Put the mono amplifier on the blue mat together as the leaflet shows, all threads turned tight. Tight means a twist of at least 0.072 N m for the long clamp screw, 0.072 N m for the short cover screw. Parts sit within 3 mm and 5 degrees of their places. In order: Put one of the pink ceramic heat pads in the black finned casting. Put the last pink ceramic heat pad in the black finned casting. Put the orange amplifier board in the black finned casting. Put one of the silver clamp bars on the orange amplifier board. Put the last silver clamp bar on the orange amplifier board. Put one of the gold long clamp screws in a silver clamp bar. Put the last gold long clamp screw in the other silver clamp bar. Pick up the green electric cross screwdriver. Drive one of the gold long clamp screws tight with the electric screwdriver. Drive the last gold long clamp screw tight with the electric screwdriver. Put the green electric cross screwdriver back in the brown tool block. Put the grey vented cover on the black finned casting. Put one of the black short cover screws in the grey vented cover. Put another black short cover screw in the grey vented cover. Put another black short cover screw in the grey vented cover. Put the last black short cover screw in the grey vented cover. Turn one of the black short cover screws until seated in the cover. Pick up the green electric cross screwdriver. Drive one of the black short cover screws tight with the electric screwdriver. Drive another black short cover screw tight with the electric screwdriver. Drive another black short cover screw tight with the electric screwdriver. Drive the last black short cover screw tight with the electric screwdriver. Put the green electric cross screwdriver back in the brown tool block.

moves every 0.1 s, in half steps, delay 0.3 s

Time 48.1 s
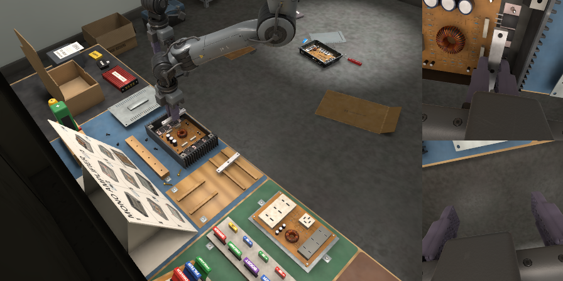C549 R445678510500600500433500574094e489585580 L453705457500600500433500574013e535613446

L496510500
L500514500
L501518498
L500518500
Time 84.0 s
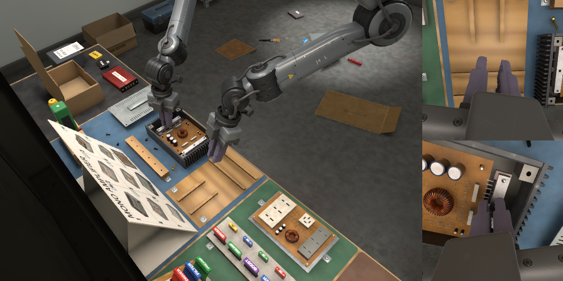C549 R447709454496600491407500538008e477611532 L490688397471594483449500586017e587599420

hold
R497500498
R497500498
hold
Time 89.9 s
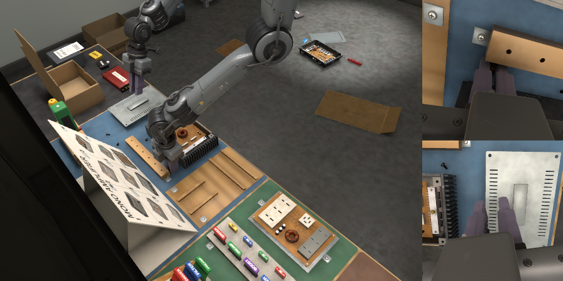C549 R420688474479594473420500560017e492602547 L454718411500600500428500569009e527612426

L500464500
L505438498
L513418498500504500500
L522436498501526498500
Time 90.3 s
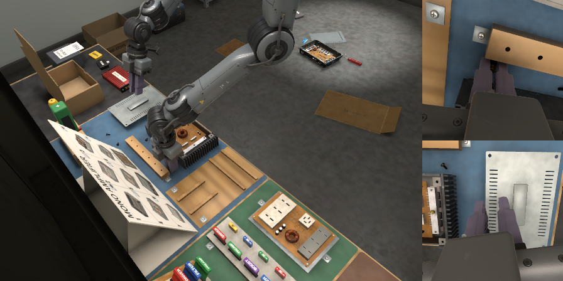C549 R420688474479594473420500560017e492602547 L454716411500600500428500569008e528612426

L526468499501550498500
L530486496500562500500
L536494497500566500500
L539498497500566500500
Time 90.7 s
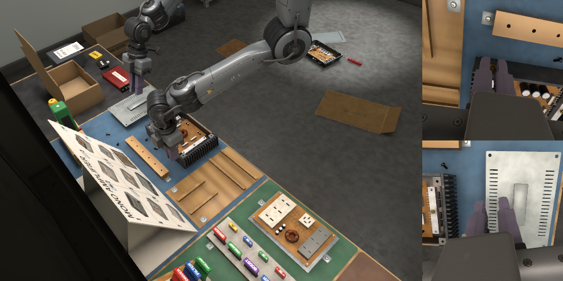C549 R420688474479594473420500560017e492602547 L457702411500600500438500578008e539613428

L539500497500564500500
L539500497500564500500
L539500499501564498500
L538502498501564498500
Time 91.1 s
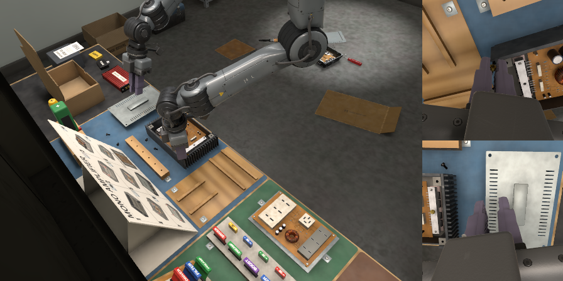C549 R420688474479594473420500560017e492602547 L466700410500600499489500599008e549613422

L533504498502564501500
L529508498502558501500
L523512499500550500500e506490457
L517518498500532500500
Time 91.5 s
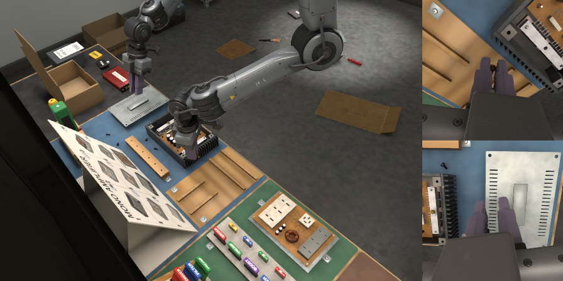C549 R420688474479594473420500560017e492602547 L473701409500600500532500595008e554612417

L516526495500514500500
R500500500 L512534500
L506538501
L502540501500500500500
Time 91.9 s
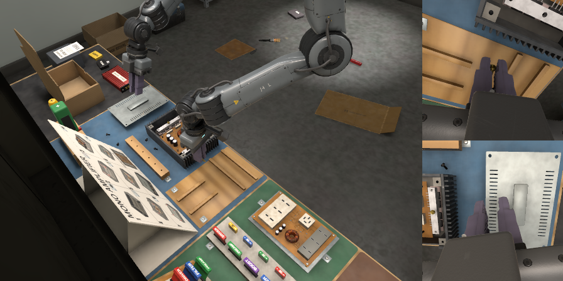C549 R420688474479594473420500560017e492602547 L478704409500600500560500580008e556609408

L500538500
L498534499
L500528500
L500516500
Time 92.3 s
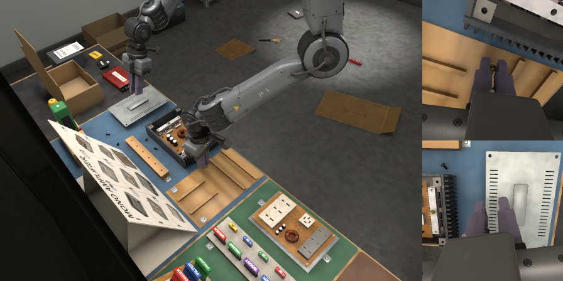C549 R420688474479594473420500560017e492602547 L480713409500600500561500579008e554609406

hold
hold
hold
hold
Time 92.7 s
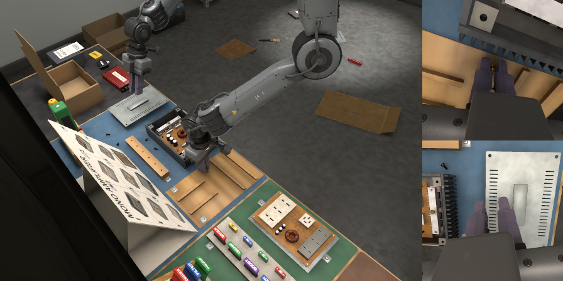C549 R420688474479594473420500560017e492602547 L480718409500600500561500579008e551610406

L502500501500500500509
hold
L500500500
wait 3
Le495498493
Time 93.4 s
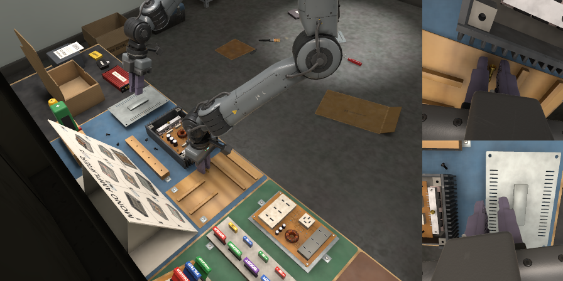C549 R420688474479594473420500560017e492602547 L480718409500600500561500579017e551610406

Le489494478
Le486492467
Le483490465
Le484490471
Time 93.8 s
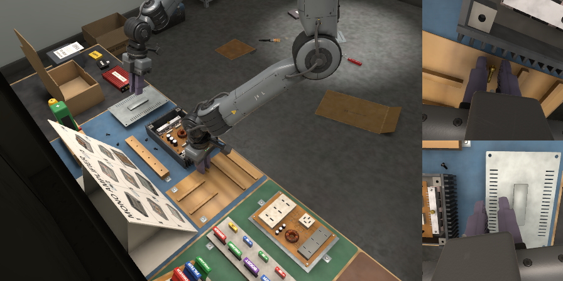C549 R420688474479594473420500560017e492602547 L480718409500600500561500579017e551609406

L500494500500494500500
L502490501501484498500
L502492501501468498500
L500496500500452500500
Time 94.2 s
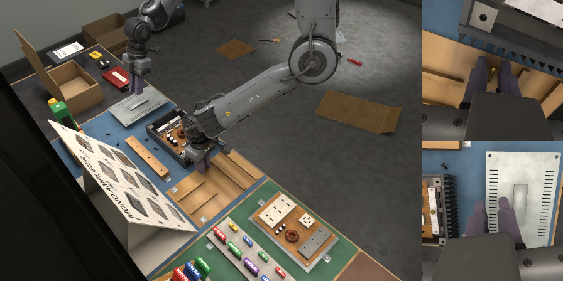C549 R420688474479594473420500560017e492602547 L480717409500600500561500580017e548607399

L503496499500444500500
L504496498500440500500
L502496497499438502500
L501496498499440502500
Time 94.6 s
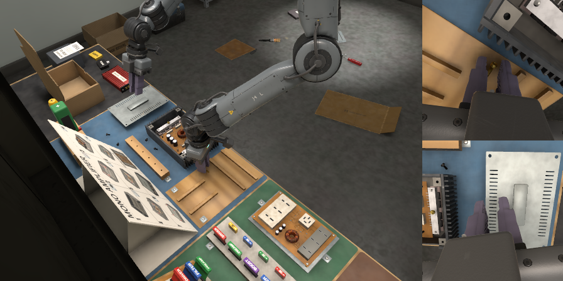C549 R420688474479594473420500560017e492602547 L480716409501600500536500593017e550608402

L503496499500440500500
L501494498500438500500
L501494498500440500500
L503496499500440500500
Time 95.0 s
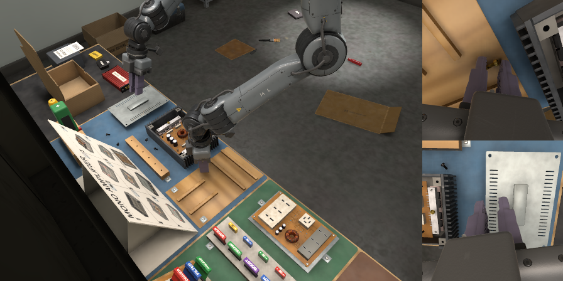C549 R420688474479594473420500560017e492602547 L481715408500600500489500599017e554610410

L504496497498440499500e507504532
L503496499498440499500
L501496498500440500500
L503496499500440500500
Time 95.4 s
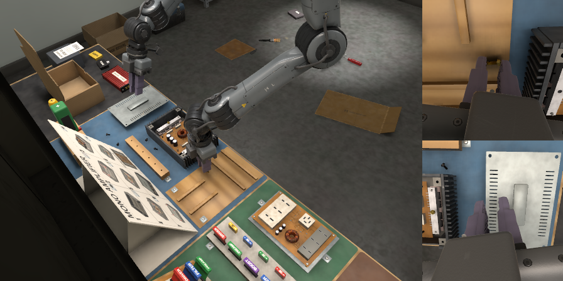C549 R420688474479594473420500560017e492602547 L481714408500600500445500583017e556611419

L501496498500438500500
L501496498500438500500
L501496498498440499500
L502494497498440499500
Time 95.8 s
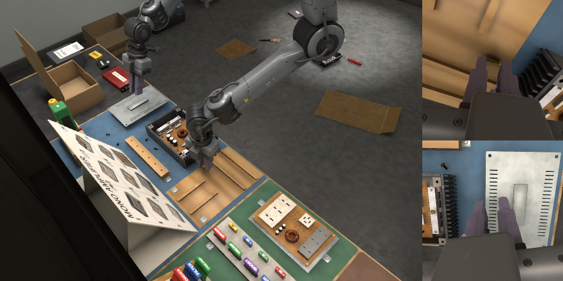C549 R420688474479594473420500560017e492602547 L482713408500600500413500549017e557612427

L503494499499440502500
L503496499500440500500
L502496497500440500500e490498526
L501496498498440499500
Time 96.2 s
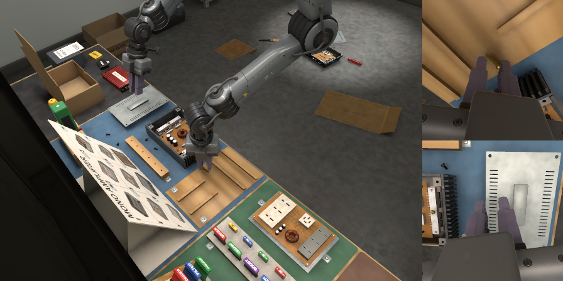C549 R420688474479594473420500560017e492602547 L482712407500600500400500504017e555612435

L503496499498440499500
L501496498500440500500
L502496497500442500500
L503496499500448500500e489498519
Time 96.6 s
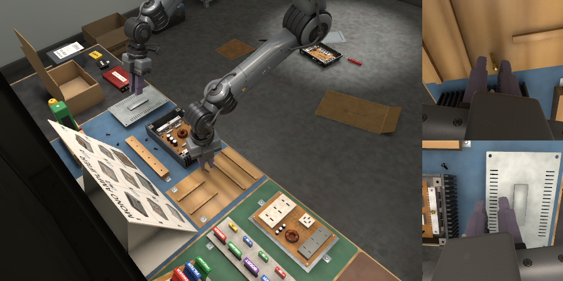C549 R420688474479594473420500560017e492602547 L483711407500600500409500459017e553612442

L502496501498464499500
L501498498498478499500
L498500499500490500500
hold
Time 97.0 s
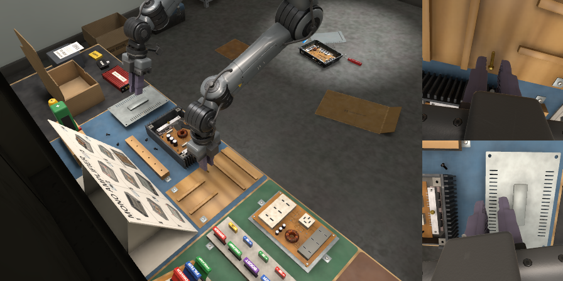C549 R420688474479594473420500560017e492602547 L483710407500600500434500425017e549611448

hold
hold
L500508500500504500500
L500520500500508500500
L499526497500508500500
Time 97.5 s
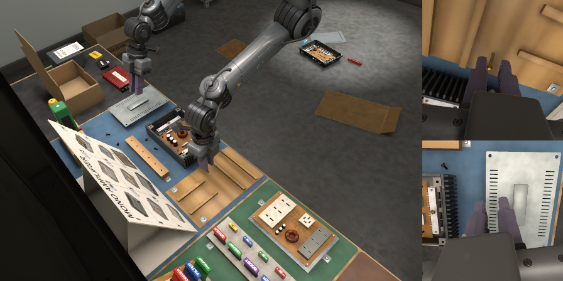C549 R420688474479594473420500560017e492602547 L483710406500600500439500421017e548611449

L498528499500506500500
L498524499500504500500
L500518500
L501510498
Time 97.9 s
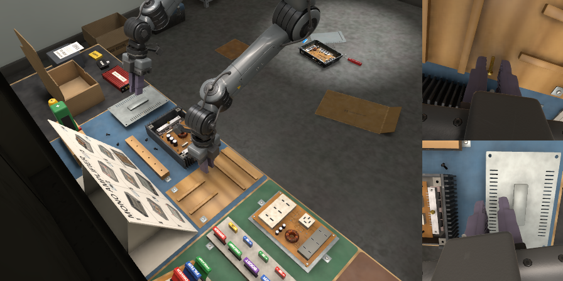C549 R420688474479594473420500560017e492602547 L483713406501600500436500424017e547611448

hold
L500500500
L500500500499500502493
hold
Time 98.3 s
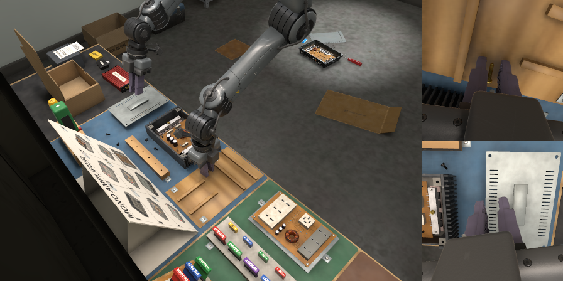C549 R420688474479594473420500560017e492602547 L483718406501600500434501425017e545612447

L500500500500500500493
hold
hold
L500500500500500500496
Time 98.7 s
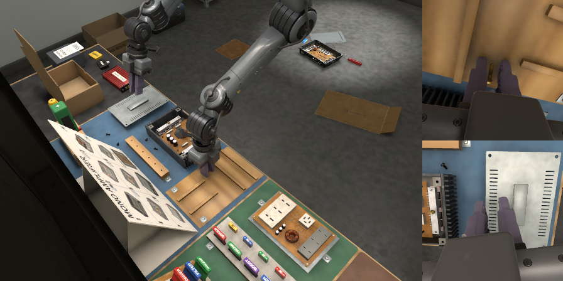C549 R420688474479594473420500560017e492602547 L483718406500600500434500425017e545612447

hold
L500500500500500500497
hold
hold
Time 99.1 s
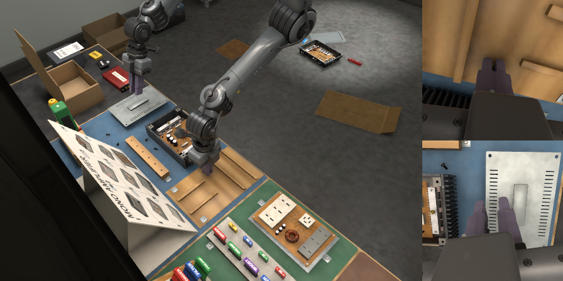C549 R420688474479594473420500560017e492602547 L483718406500600500434500425004e545612447

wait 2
R503492495497498501500 L500486500
R511484485494496503500 L497468501500502500500
R531488458481494510500 L491454504503514499500
R553496431468488516500 L483446506506528501500
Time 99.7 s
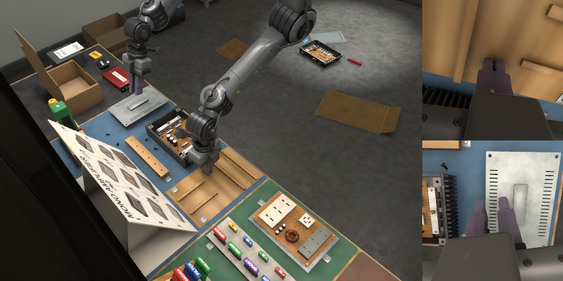C549 R420688474479594472420500560017e492602547 L483717406500600500434500425003e545612447

R565500413459484520500e531484502 L470448508510544503500
R571500407455484523500 L459458511512556502500
R574498402452484524500 L455464511512562502500
R576496403452484524500 L455464511511562504500
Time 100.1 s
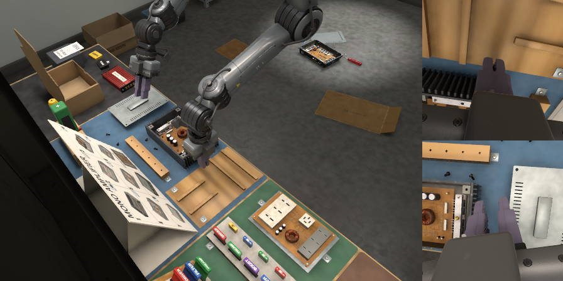C549 R429686463474585455415503553017e496600549 L480707407499600503423501436003e549611448

R576496405452484524500 L456464512513562505500
R577496408452482524500 L458464513514560503500
R570496413456484521500 L458464513512558502500
R561496424461486520500 L462468511511554501500
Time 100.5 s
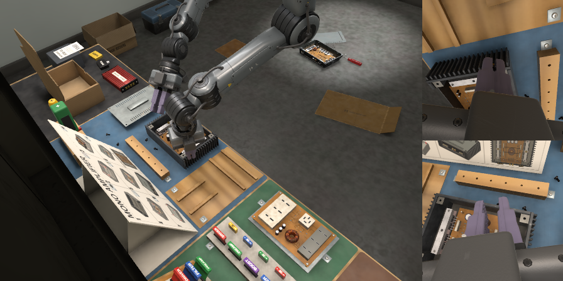C549 R445685442468559425409504542017e499599546 L470698410500599512403503478003e546613443

R547496446472490514500 L473476508508540502500
R528498467483494509500 L483486506506526501500
R515498486494496503500 L493494505504512500500
R505498496497498501500
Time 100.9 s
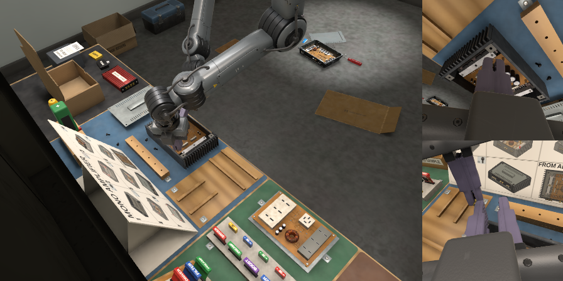C549 R460685424471527408405501530017e493605537 L461691412505598519402501520003e538613441

L500500500
R499502502
R498500499
R496502491501500498500
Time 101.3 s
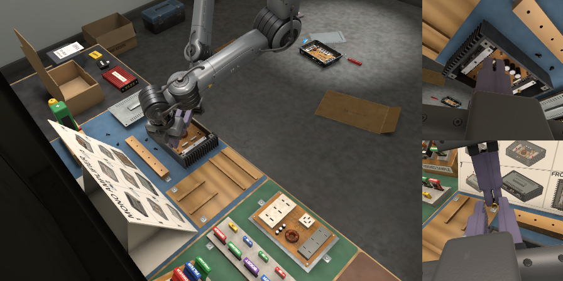C549 R463684421472522406404500528017e490607533 L460689413507597521404500528003e534613440

R495504481
R493506475
R494504478
R497502489
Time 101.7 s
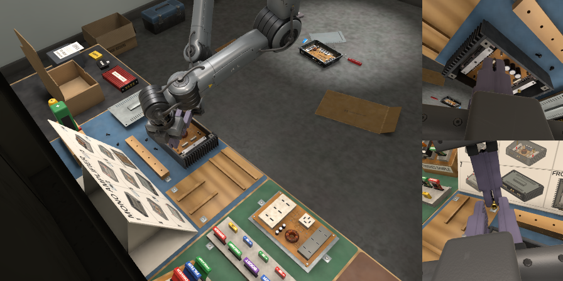C549 R462685420472522406404500528017e489607533 L460690413506598521404500528003e534613440

hold
hold
R500500500500500500492
hold
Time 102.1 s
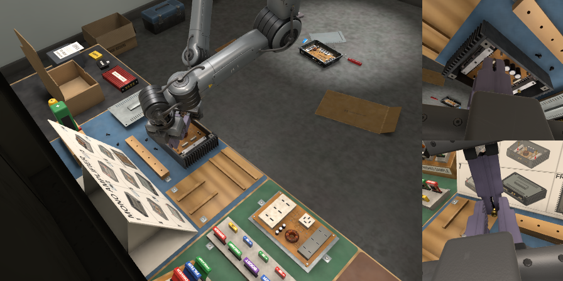C549 R461685416472522406404500528017e488608529 L460690413506598521404500528003e534613440

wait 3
R500500500500500500496
hold
R500500500500500500497
R500500500500500500497
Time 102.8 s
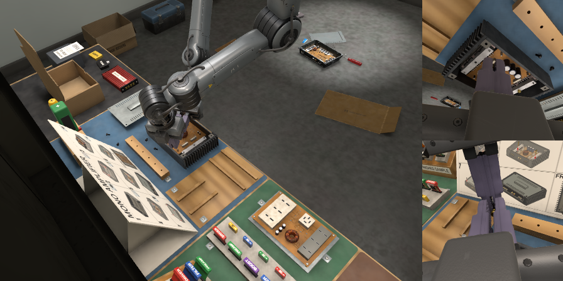C549 R461685416472522406404500528009e488608529 L460690413507598521404500528003e534613440

R500500500500500500497
R500500500500500500497
hold
hold
L500500500500500500514
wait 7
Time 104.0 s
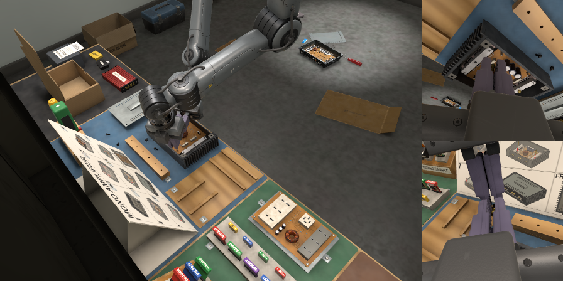C549 R461685416472522406404500528008e488608529 L460690413506598521404500528013e534613440

R504498514 L498488492
R509496526 L496478486
R507498520e495496525 L496484491
Re475504520
Re464508519
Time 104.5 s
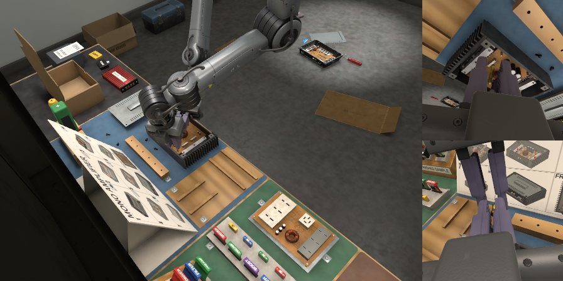C549 R461685417472522406404500528008e488608530 L460689412507598521404500528017e534613440

R500500500e462510515
Re461508512
Re461508508
Re460508502
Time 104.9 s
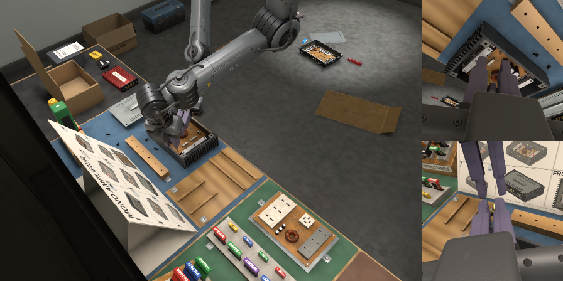C549 R462685420473522406404500528008e484609535 L459687411506598521404500528017e534613440

Re459508500
R502502501505500498500e462506502 L505498496497504501500
R506512506526502491500e479500518 L521492482489516507500
R510522510543504485500 L542490471482528515500
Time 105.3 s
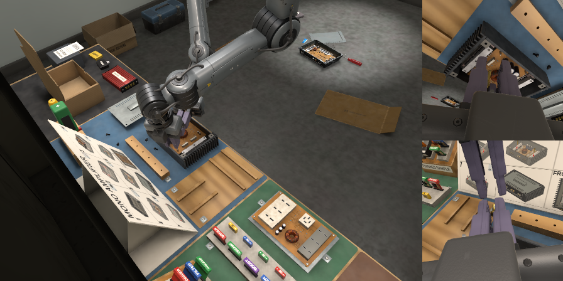C549 R462685420473522406404500528008e473611536 L459687411506598521404500528017e534613440

R516528512555504480500 L563500466475540520500
R515530511560504479500 L571508469471546523500
R517532510560504479500 L572510470470548524500e639476434
R518532513560504479500 L569508472470548524500e638458406
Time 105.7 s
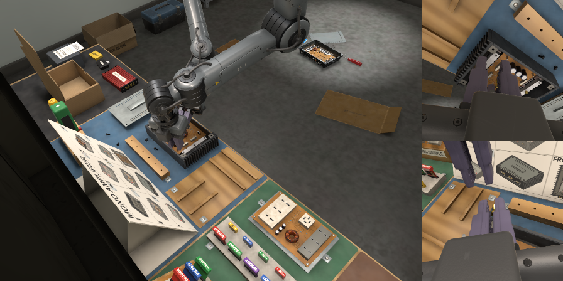C549 R463687421473540412405501530008e471611539 L464685407503599513408497539017e542613439

R516530512562504480500 L568508474471546523500
R515528513562504480497 L560506479475542520500
R517524514558504478500e501506420 L544504483482530515500
R514522515552504481497e488506420 L525502489490518510500
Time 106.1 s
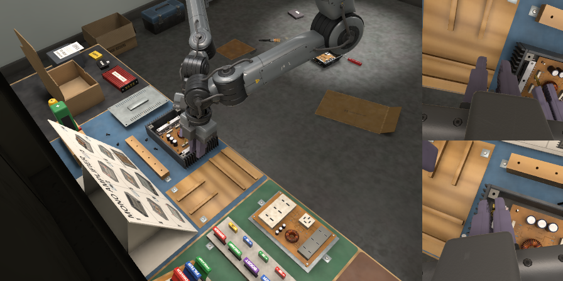C549 R467694424480578440406502533008e474611536 L480687401486599492429496570017e571608425

R506518510536504488500 L509502496495508504500
R504514505522502494500
R503510504 L502502501500500500500
R499504502503500499500 L500500500
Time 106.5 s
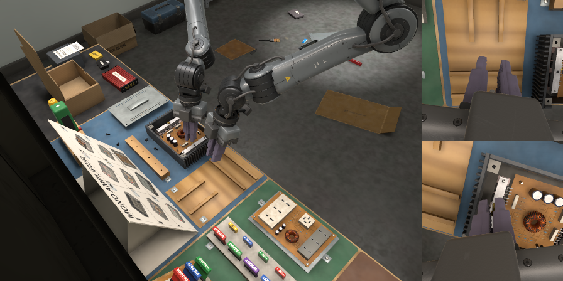C549 R470700427492598479407501537007e475612520 L490688397471594483448500586017e587597410

hold
R500500500
hold
R500504500505500498500
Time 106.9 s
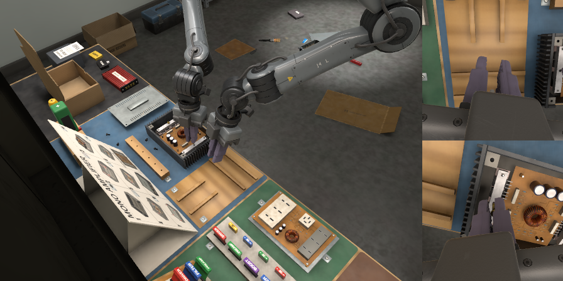C549 R471702427495599489407500538007e475612515 L490688397471594483449500586017e588597410

R498508499509500496500
R499508497510500494500
R501508498511500497500e489500478
R500510500e486500485
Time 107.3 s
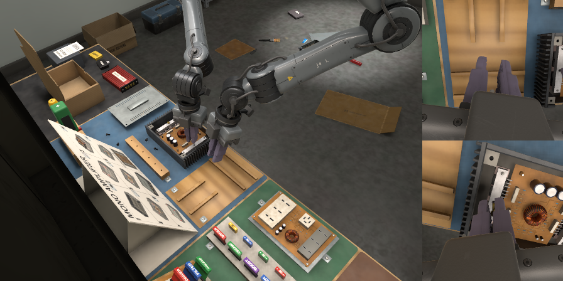C549 R471702428496600492407500538007e475612514 L490688397471594483449500586017e588597410

R498512499e490500494
R501514503e495500497
R501522503e495502497
R500528504e494502494
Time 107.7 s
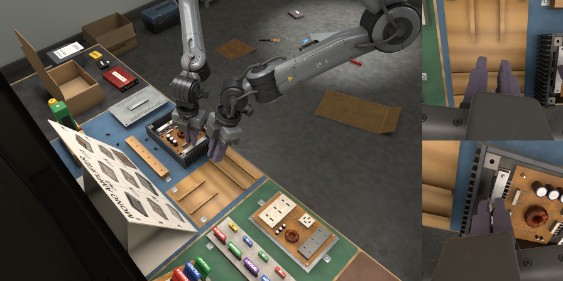C549 R471704427498600497407499538007e473611509 L490688397471594483449500586017e588597410

R500534509501500498500e494500494
R502526508
R502522505
hold
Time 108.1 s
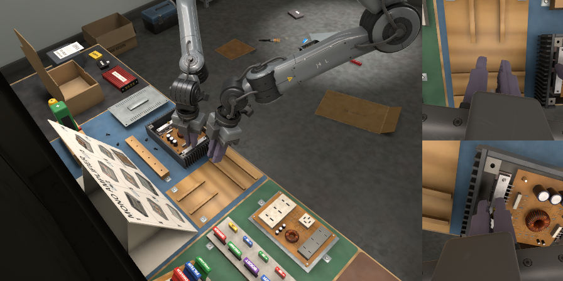C549 R471707426498600497407499538009e471612508 L490688397471594483449500586017e587597410

hold
hold
R504506509
R503502511
